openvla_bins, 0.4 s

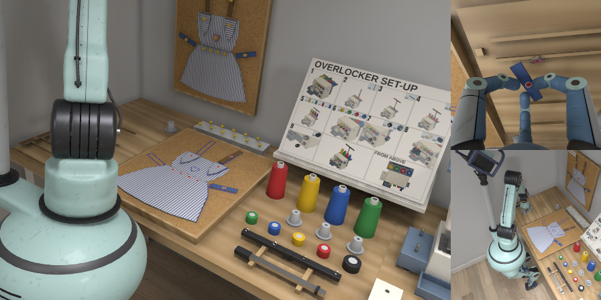R -422 -26 1253, -10 87 48, -39 -48 79, 20, tips 0 -18 131, 18 10 133, -14 6 131. Base. Camera 668, 9 -87 -49

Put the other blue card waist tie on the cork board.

200 136 127 137 57 90 10 128 128 128 128 128 128 128 128 128 128 128 128
